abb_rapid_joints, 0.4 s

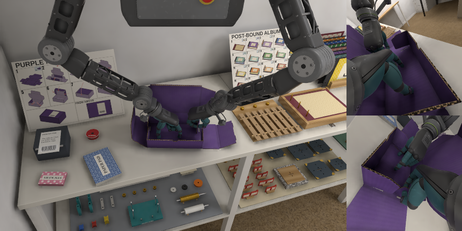R joints -48 24 -31 98 -152 12 110, 52 -99 30, 23 -7 -97, 26 97 0, 0, tips 16 34 107, 20 48 107, 7 46 61, -10 43 56. L joints 4 35 -95 93 -4 -21 8, 17 21 17, -1 0 -100, 0 100 0, 49, tips 15 -3 125, 15 -90 125, 7 -43 74, -10 -40 66. Torso joints 763. Base. Camera -860 83 908, 75 -6 -66, -6 -100 3
T_ROB_R: MoveAbsJ [-47.8,24.0,-31.1,98.4,-152.4,11.5,109.8], vmax, fine, tool0;
T_ROB_R: g_MoveTo 0.0;
T_ROB_R: Set_thumb [15.7,34.3,107.0];
T_ROB_R: Set_index [19.7,48.3,106.7];
T_ROB_R: Set_middle [6.8,46.4,60.9];
T_ROB_R: Set_ring [-10.0,42.9,55.8];
T_ROB_L: MoveAbsJ [3.6,34.7,-95.3,93.0,-4.0,-21.1,8.0], vmax, fine, tool0;
T_ROB_L: g_MoveTo 48.7;
T_ROB_L: Set_thumb [15.4,-3.2,124.6];
T_ROB_L: Set_index [14.7,-90.4,125.5];
T_ROB_L: Set_middle [6.5,-43.3,74.1];
T_ROB_L: Set_ring [-9.9,-39.8,66.1];
Set_torso [763.5];
Set_base [0.0,0.0,0.0];

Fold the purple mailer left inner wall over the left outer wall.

T_ROB_R: MoveAbsJ [-45.5,25.7,-32.8,97.1,-149.9,11.1,110.6], vmax, fine, tool0;
T_ROB_R: Set_thumb [19.5,49.7,97.6];
T_ROB_R: Set_index [22.7,38.1,98.6];
T_ROB_R: Set_middle [6.2,45.5,63.5];
T_ROB_L: MoveAbsJ [-6.5,42.6,-86.9,109.4,-12.4,-30.1,12.8], vmax, fine, tool0;
T_ROB_L: g_MoveTo 52.6;
T_ROB_L: Set_thumb [15.8,0.7,124.8];
T_ROB_L: Set_index [14.6,-93.7,125.7];
T_ROB_L: Set_middle [6.5,-43.3,74.2];
T_ROB_L: Set_ring [-9.9,-39.8,66.2];
Set_torso [762.4];
Set_base [0.0,0.1,0.0];
